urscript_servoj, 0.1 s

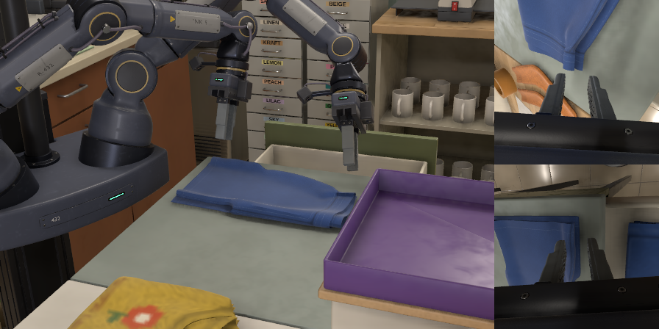R joints -67 77 15 48 -35 96 57, 277 277 222, 17 -37 -91, -38 83 -41, 25. L joints 56 38 43 87 -5 42 3, 562 344 220, 46 -48 -75, -33 69 -64, 27. Torso joints 466. Base. Camera 1351 -613 760, -69 61 -40, 68 74 -4
servoj([-1.1621, 1.3513, 0.2637, 0.8354, -0.6028, 1.6815, 1.0019]) # right
rq_move(197) # right
servoj([0.9821, 0.6620, 0.7565, 1.5123, -0.0925, 0.7396, 0.0599]) # left
rq_move(193) # left
set_torso([0.466])
set_base([0.000, 0.000, 0.0000])

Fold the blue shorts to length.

servoj([-1.1542, 1.3360, 0.2662, 0.8568, -0.5991, 1.6695, 1.0078]) # right
servoj([0.9759, 0.6647, 0.7548, 1.5034, -0.0986, 0.7514, 0.0549]) # left
set_base([0.000, 0.000, 0.0002])
